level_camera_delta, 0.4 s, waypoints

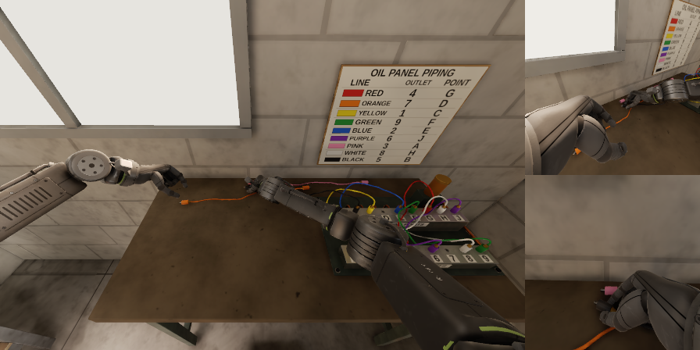R -49 559 535, -60 78 20, 31 0 95, 4, tips 14 28 105, 13 52 105, 5 37 62, -8 34 55, -18 33 50. L -233 392 372, 61 77 -20, -23 -7 -97, 16, tips 13 -19 104, 13 -60 105, 5 -36 62, -8 -34 56, -18 -33 50. Base. Head 0 42. Camera 570, 0 67 74, 100 0 0

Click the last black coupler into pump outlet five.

R500504499499500500496t500513496i502488496m500500494r500500496l501500496 L500500500500500500499t500500500i500500500m500500500r500500500l500500500 B500500500
